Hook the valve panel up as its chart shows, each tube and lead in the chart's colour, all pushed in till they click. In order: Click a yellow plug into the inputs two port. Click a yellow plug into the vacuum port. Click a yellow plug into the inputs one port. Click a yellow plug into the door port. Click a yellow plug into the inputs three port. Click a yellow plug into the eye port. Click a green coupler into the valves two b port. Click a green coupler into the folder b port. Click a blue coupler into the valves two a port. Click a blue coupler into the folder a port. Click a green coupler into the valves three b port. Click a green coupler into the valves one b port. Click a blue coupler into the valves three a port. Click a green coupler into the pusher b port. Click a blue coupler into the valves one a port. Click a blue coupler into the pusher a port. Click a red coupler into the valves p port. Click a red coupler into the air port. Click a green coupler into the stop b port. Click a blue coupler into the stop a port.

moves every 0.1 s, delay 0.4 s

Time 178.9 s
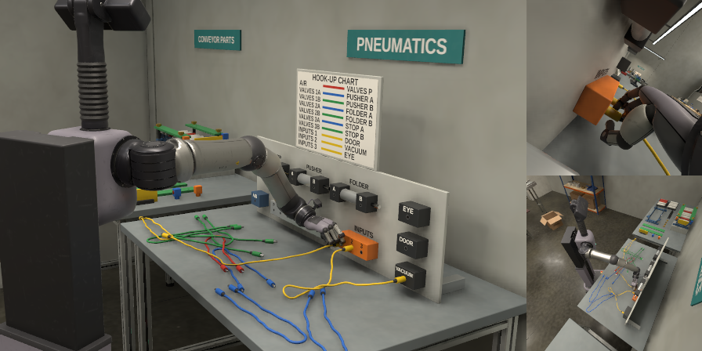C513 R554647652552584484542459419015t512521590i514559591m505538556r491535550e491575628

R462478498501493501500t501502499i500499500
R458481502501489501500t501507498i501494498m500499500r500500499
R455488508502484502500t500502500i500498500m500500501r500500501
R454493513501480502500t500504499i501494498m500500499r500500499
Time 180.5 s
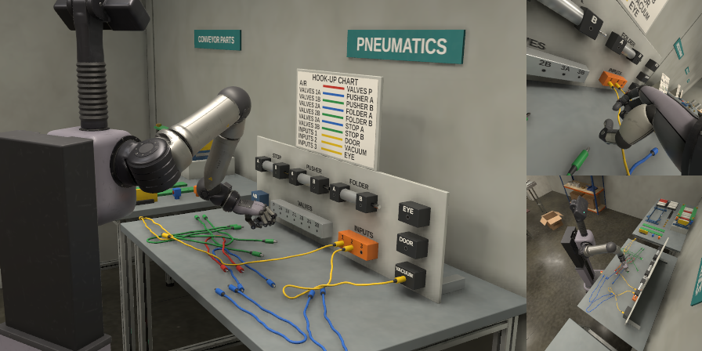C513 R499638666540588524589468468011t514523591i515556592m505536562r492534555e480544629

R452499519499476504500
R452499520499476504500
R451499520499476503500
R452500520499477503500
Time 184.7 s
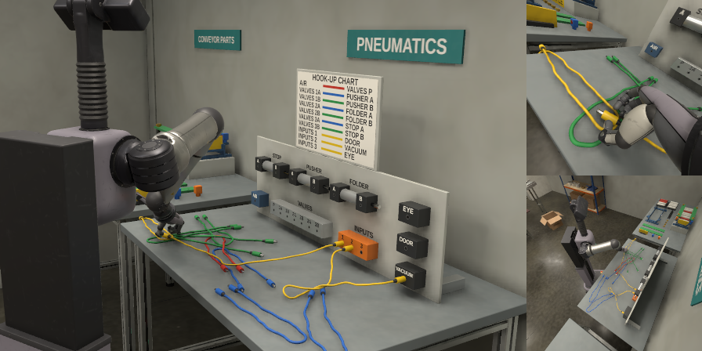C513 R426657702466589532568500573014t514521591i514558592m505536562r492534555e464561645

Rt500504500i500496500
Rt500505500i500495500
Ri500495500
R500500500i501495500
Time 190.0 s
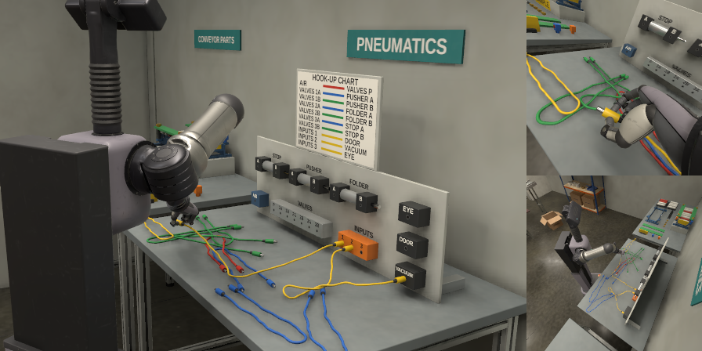C513 R441642681467588534571500570003t515527591i516548592m505538553r492536547e478549622

hold
hold
hold
R503495499500503500500
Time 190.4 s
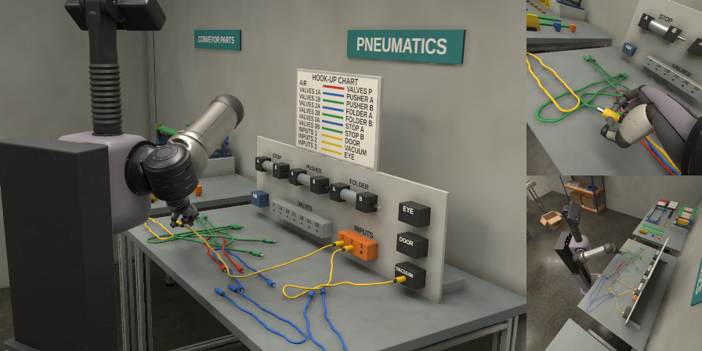C513 R439643683468589533571500570003t515527591i516548592m505538553r492536547e478549622

R509489496499507500500
R519480492499513500500
R526472490499517499500
R531466488499521499500
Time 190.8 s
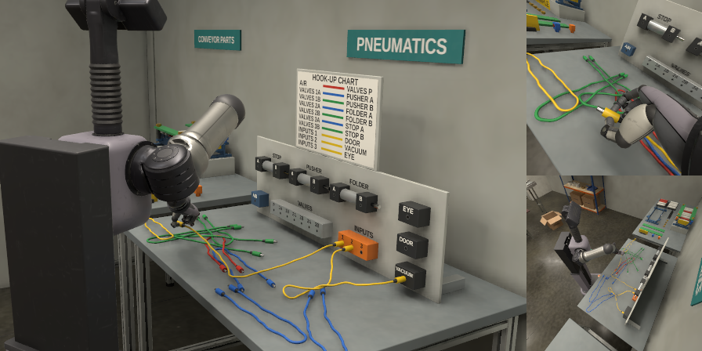C513 R440643683468588533571500570003t515527591i516548592m505538553r492536547e478549622

R534463488498523499500t502519489i503481487
R535462487498524499500t503521487i504480485
R536462487498525499500t503523485i504478483
R536461487498525499500t504525483i505477481
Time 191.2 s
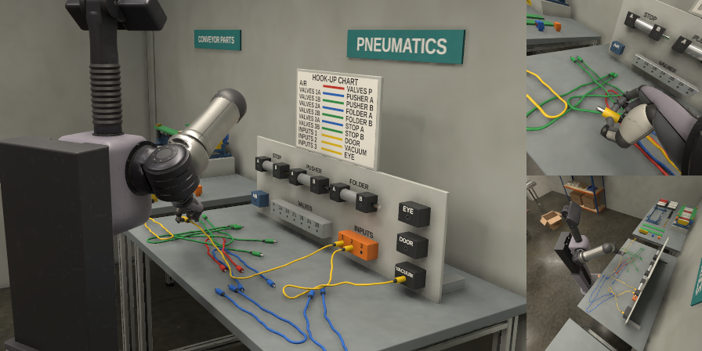C513 R447636680473589537581500558003t515527591i516548592m505538553r492536547e480542618

R536462487498524499500
R537466483498524499500
R538471478498523499500
R539480468498522499500
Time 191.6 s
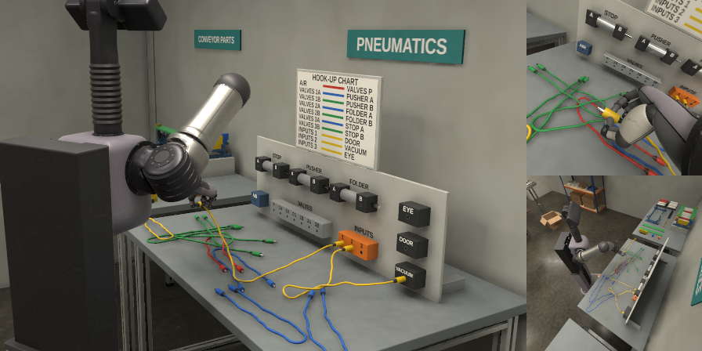C513 R460623676485590542594500533003t515527591i516548592m505538553r492536547e482533610

R539488460498521500500
R540495453498520500500
R540498450498519500500
R541499449498519500500
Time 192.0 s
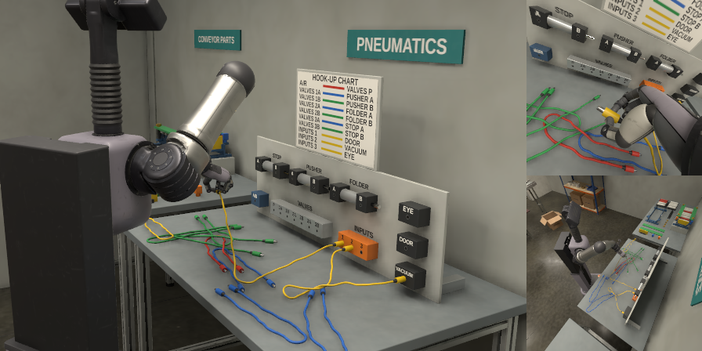C513 R473612670497591542600500506003t515527591i515548592m505538553r492536547e486527601

R540500449498519500500
R540500449498520500500
R540500450498520500500
R540499450498519500500e519504458
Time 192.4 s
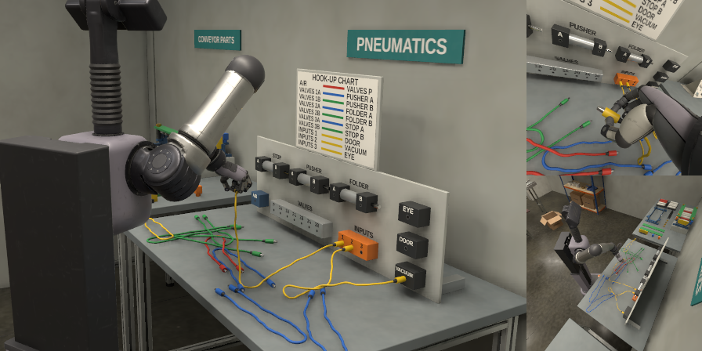C513 R487610654507591540598500483003t515528591i515548592m505538553r492536547e492524590

R540499450499519500500e519507455
R541499449499519500500
R541500449498519500500
R541500450498519500500
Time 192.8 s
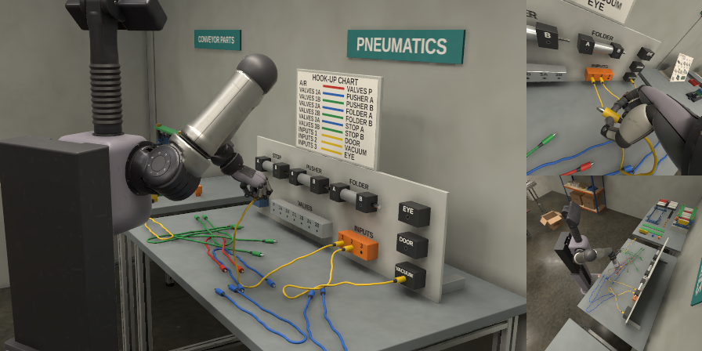C513 R502610637515592536592500460003t515528591i515548592m505538553r492536547e499524576

R541501452498519500500
R543505457499517500500
R546511461499515500500
R548517467499512500500
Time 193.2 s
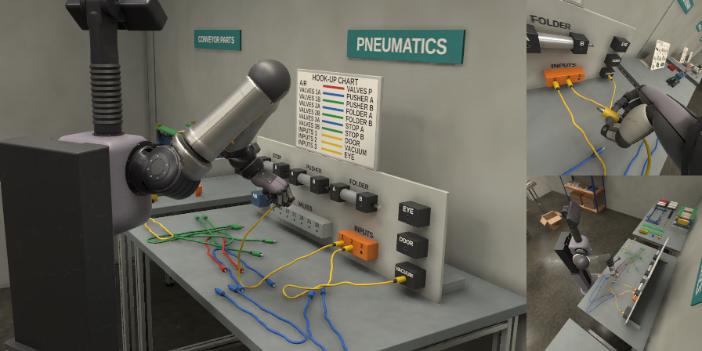C513 R516610619522593531581501441003t515528591i515548592m505538553r492536547e504527560

R551521471499511500500
R552524474499510500500e507511498
R552525474499509500500e504502511
R552524475499509499500e504500518
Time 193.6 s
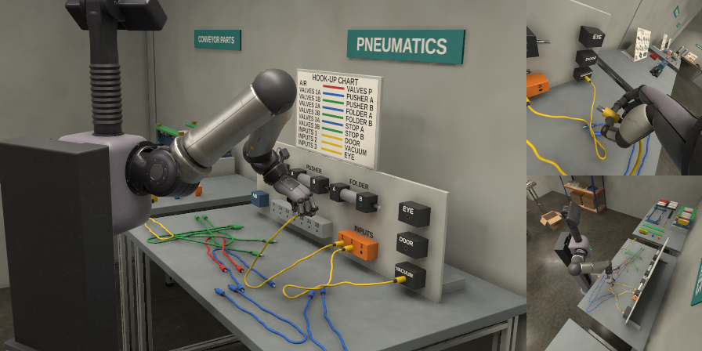C513 R531613604526593525568501427003t515528591i515548592m505538553r492536547e506531548

R551523477499509499500
R550522483499509499500
R547521490499509500500
R542516500500508500500
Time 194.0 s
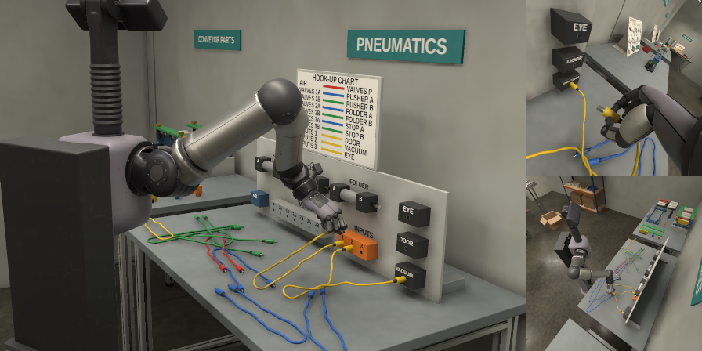C513 R549621594528594521559501419003t515528591i515548592m505538553r492536547e508534549

R535511509500506500500
R525506511
R516502509
R507500505
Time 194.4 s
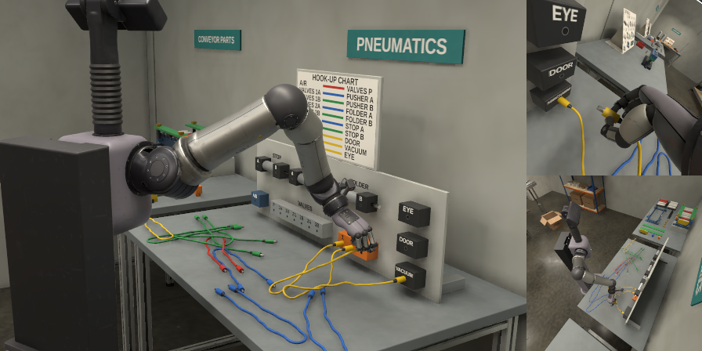C513 R566629588530594517549500413003t515528591i515548592m505538553r492536547e513540554

hold
hold
hold
hold
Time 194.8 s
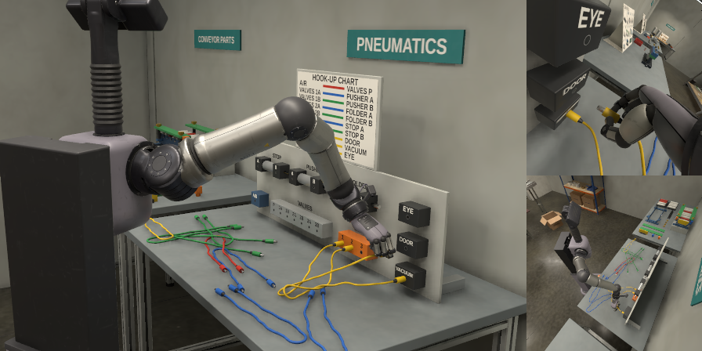C513 R575632592530594515546500411003t515528591i515548592m505538553r492536547e515544559

hold
hold
R499498500
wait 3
R499499501
R500499502500500499500
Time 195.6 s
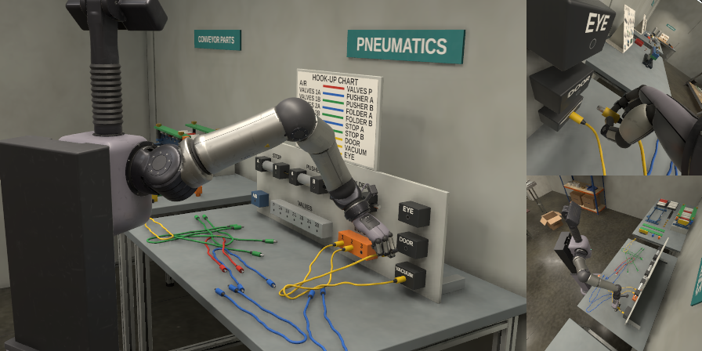C513 R575632592530594516546500411003t515528591i515548592m505538553r492536547e515544559

R502499503
R504499503
R505498503501499499500
R505498503t502524483i506476480
R504498503501499498500
R504498503
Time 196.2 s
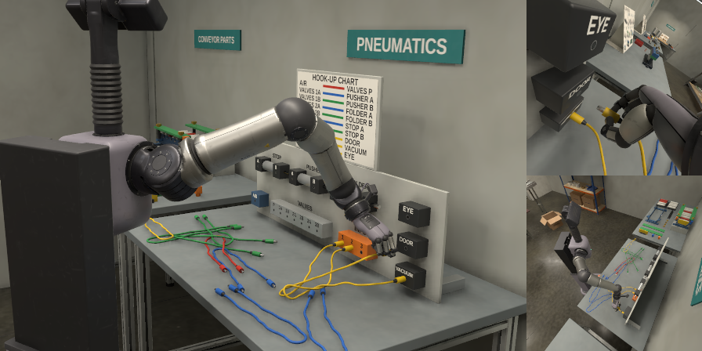C513 R576632593531594516546500411003t515528591i515548592m505538553r492536547e516545560

R504498504501499498500
R505498504
R505498504501499498500
R505498503
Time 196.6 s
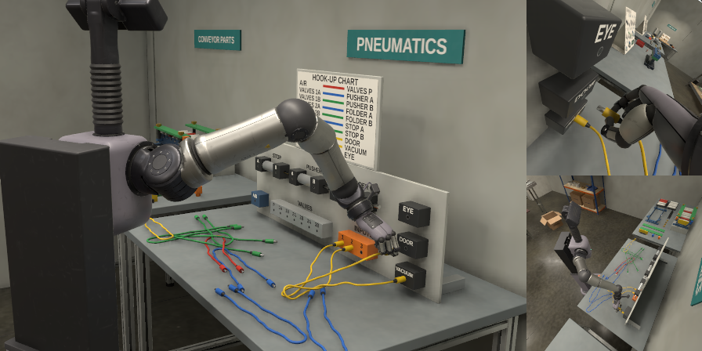C513 R578631594532593517547500412003t515528591i515548592m505538553r492536547e516545560

R504499503
R504499503
R504499503
R505499504
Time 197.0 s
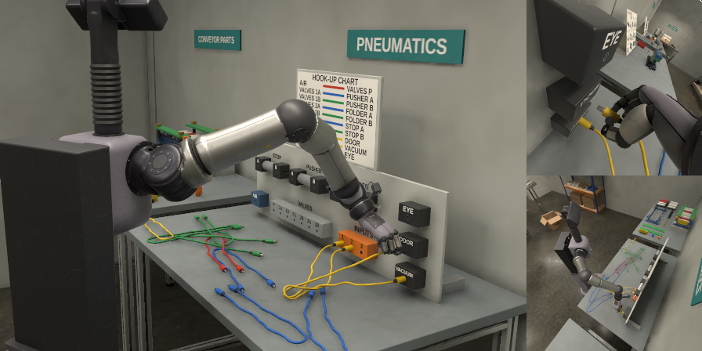C513 R580631595534592518548500412003t515528591i515548592m505538553r492536547e516546561

R505499504
R505499504
R504499503
R504498503
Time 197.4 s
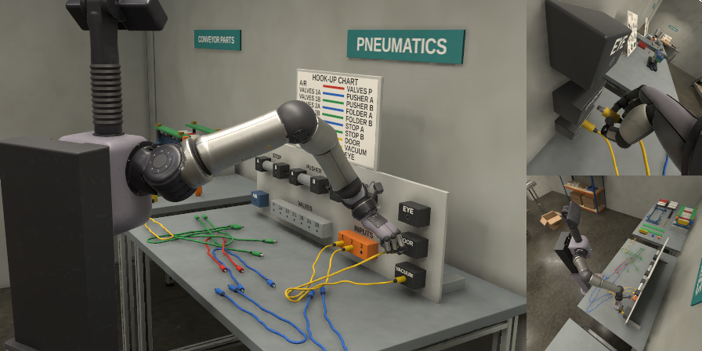C513 R582631596534592518548500412003t515528591i515548592m505538553r492536547e516547562

R504499503
R498499500
hold
hold
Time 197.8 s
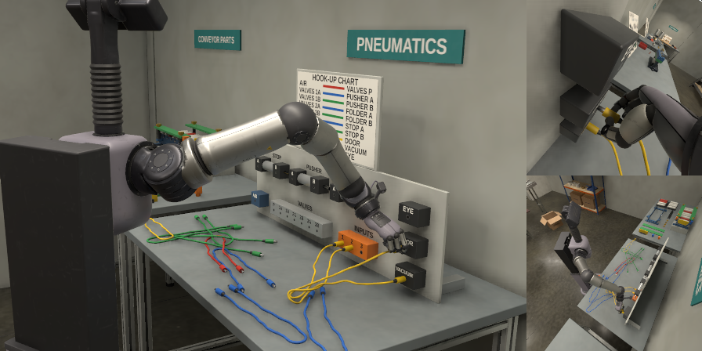C513 R584631597534592518548500412003t514528591i515548592m505538553r492536547e517548564

R498498500
hold
hold
hold
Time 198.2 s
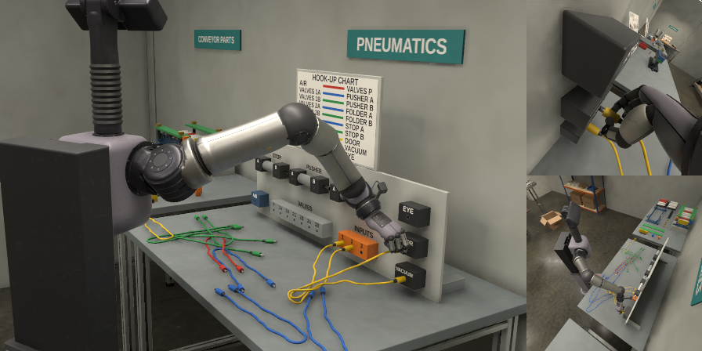C513 R584631597534592518548500412003t514528591i515548592m505538553r492536547e517547564

R499499501
R501499501501499499500
R503498502
R504498502
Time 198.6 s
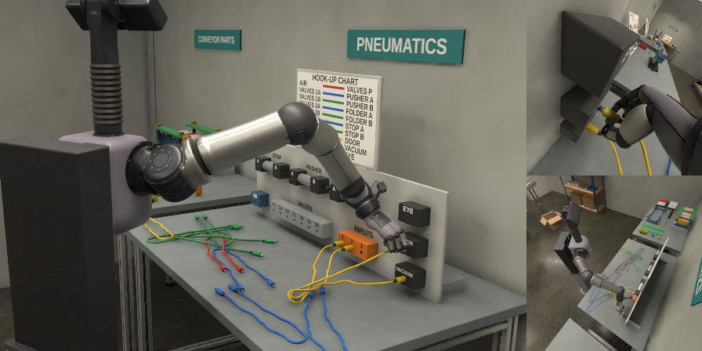C513 R584631597534592518548500412003t514528591i515548593m505538553r492536547e517547564

R503498503
hold
hold
hold
hold
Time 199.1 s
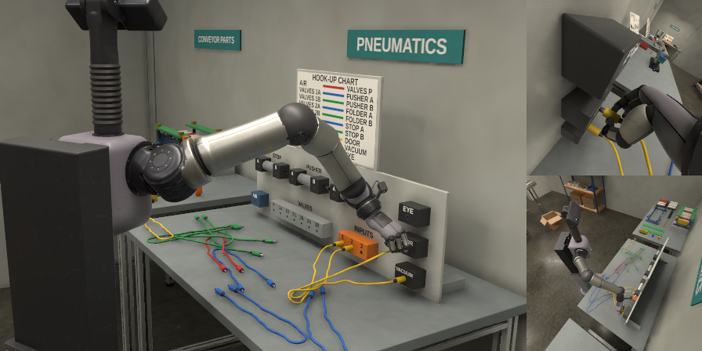C513 R584631597534592519548500413003t514528591i515548593m505538553r492536547e517548564

hold
R502499506
R504499509
R505499511
R506498512
R506498512
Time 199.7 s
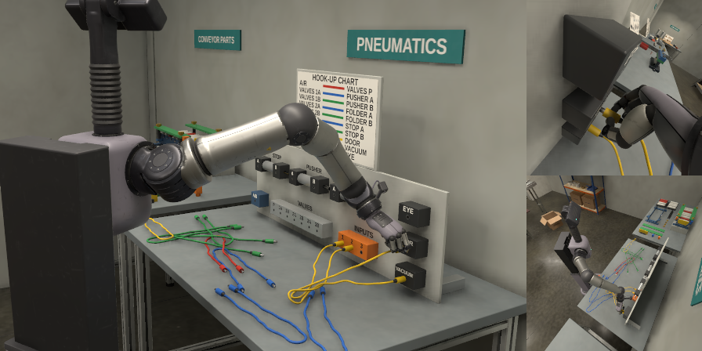C513 R585631597534592519548500412003t513528591i515548593m505538553r492536547e517548564

R507499513
R506499513t504522485i506475478
R503499512
Rt506523484i506475480
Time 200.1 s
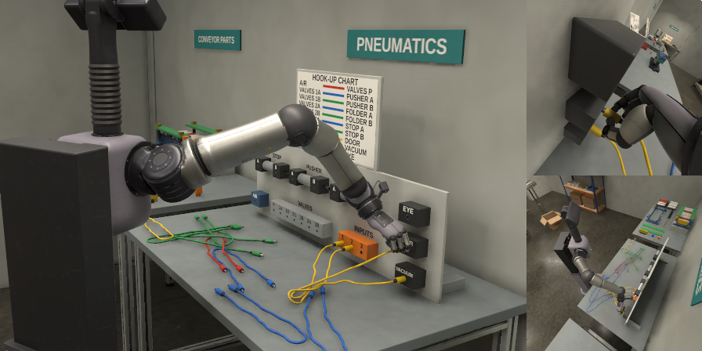C513 R586631598535592519548500412002t513529590i515549593m505538553r492536547e517549566

hold
hold
R502498510t505517489i505479486
R502498509t501506497i501491496
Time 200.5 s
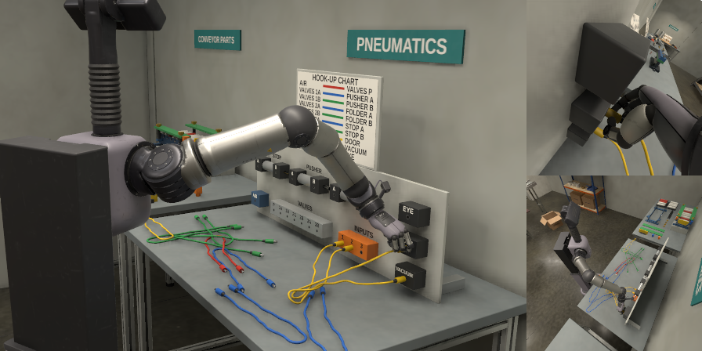C513 R586631599535592519547500412002t512530590i515550593m505538553r492536547e517550567

R501498507t500499500i500500501
R499499505t500497500i500501500
R496500501t500495500i500501499
R494499497t500494500i500501498
R492497494t501491501i500505498m500499504r500499504
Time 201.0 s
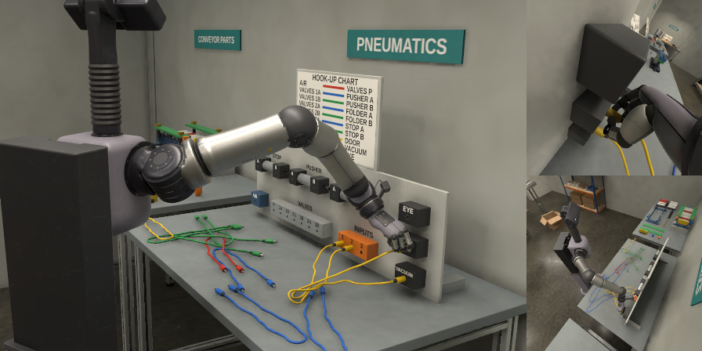C513 R587631600535592519548500412002t512531589i514553594m505538553r492536547e517549567

R488495491i500505497m500499506r500498505
R484490490t501496501i500503498m500499506r500498506
R481486488m500500505r500499504
R477480487500499500500t501500500i500499501m500500504r500500503
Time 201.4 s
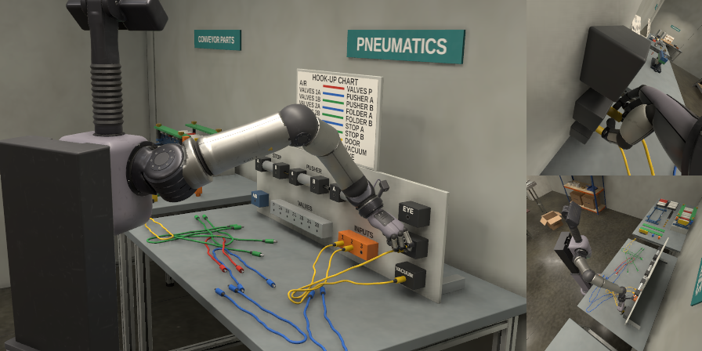C513 R586631600534592520549500413011t512524590i514557593m505537554r492536548e517548566

R475476486500498500500r500500502
R477477487500498500500
R481481490r500500501
R489489494
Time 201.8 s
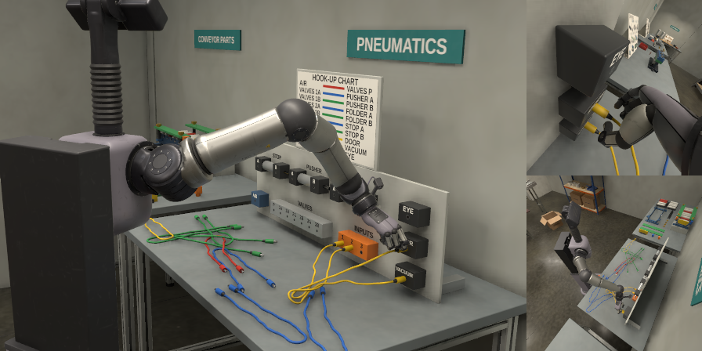C513 R580627596535592520549500413016t513520591i514560591m505536561r492534554e515544559

R494495498
hold
hold
hold
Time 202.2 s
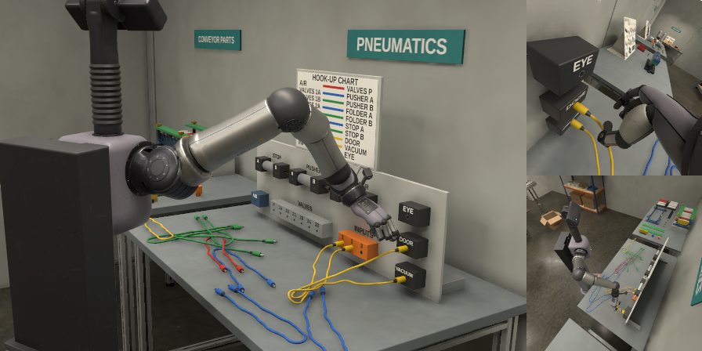C513 R573620592534592521551500414016t514520590i514560592m505536562r492534555e511538552

B501502500
B505509500
B511519500
R498498503 B517530500
B523539500
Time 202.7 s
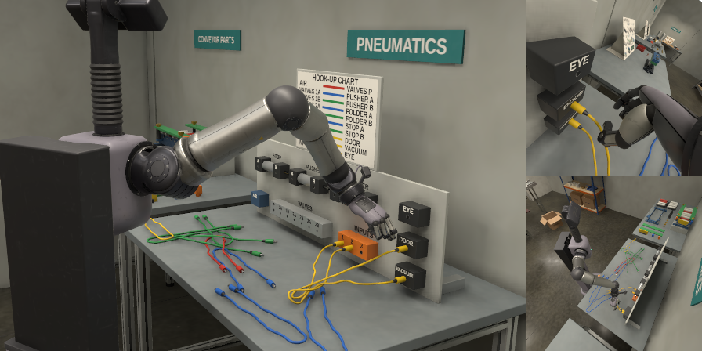C513 R573620592534592520550500414016t514520590i514560592m505536562r492534555e511538552

B527546499
B530552499
B533557499
B534559500
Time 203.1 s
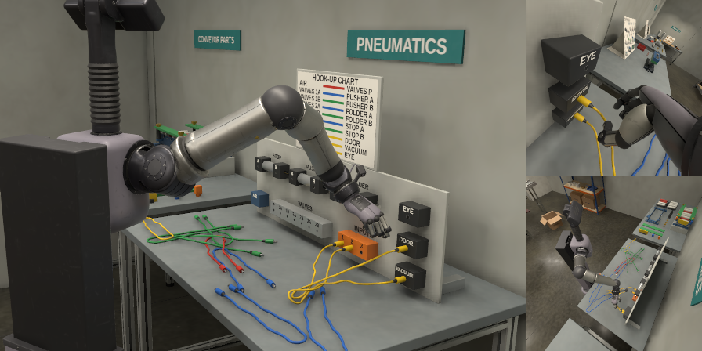C513 R568620600534592521550501414016t514520590i514560592m505536562r492534555e505538563

B535560500
B534559500
B532556499
B529550499
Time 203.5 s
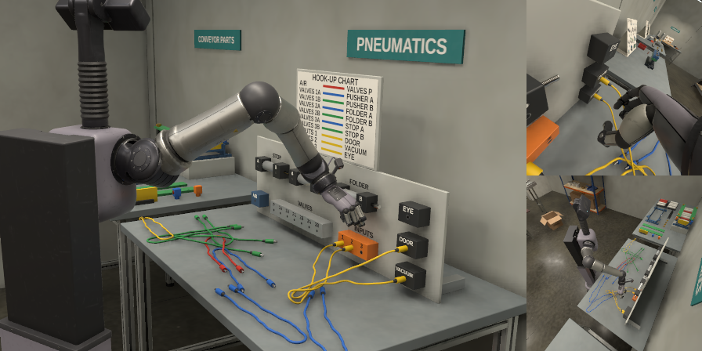C513 R556620622534592520550500413016t514520590i514560592m505536562r492534555e492538586

B525544500
B521536500
B515527500
B510516500
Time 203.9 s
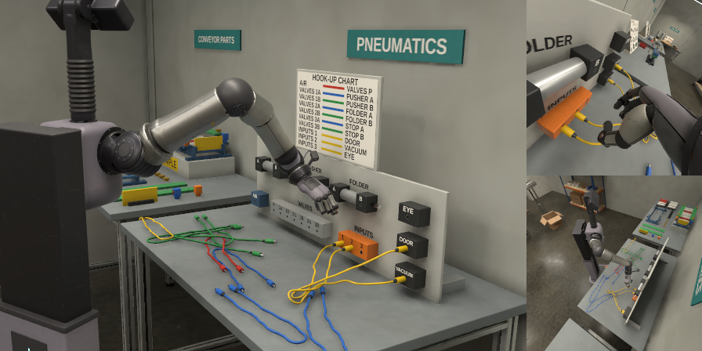C513 R542620647534592520550500413016t514520590i514560592m505536562r492534555e479538609

hold
hold
hold
hold
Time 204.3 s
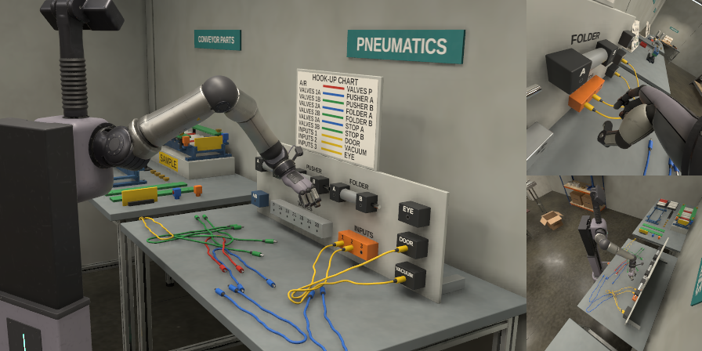C513 R535620661534592520550500413016t514520590i514560592m505536562r492534555e472538621

hold
hold
hold
hold
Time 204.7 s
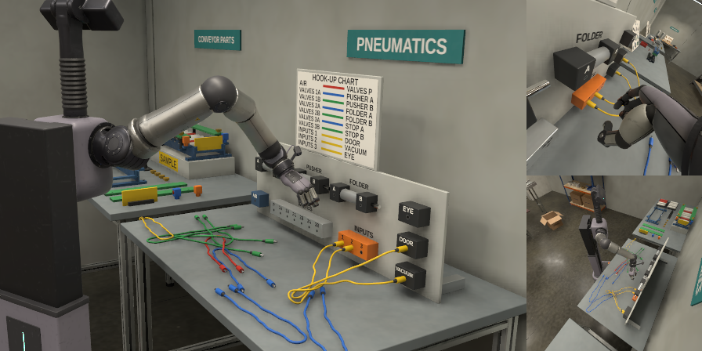C513 R535620660534592520550501413016t514520590i514560592m505536562r492534555e472538621

R492500504500498500500
R483501510500495500500
R470503518500492500500
R459505525500489500500
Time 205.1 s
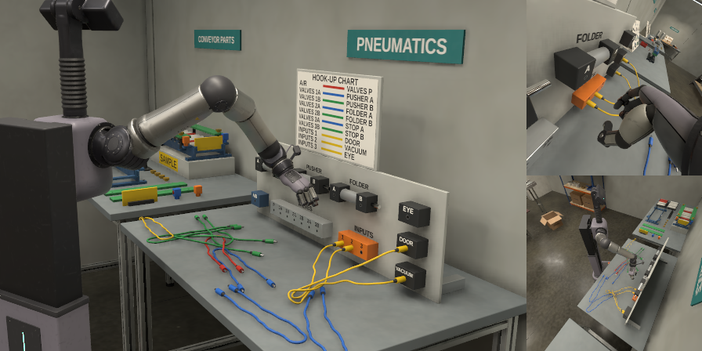C513 R535620661534592520550500413016t514520590i514560592m505536562r492534555e472538621

R450506531501488499500
R445507533501487499500
R443508535501486499500
R442508535501485499500e500497520
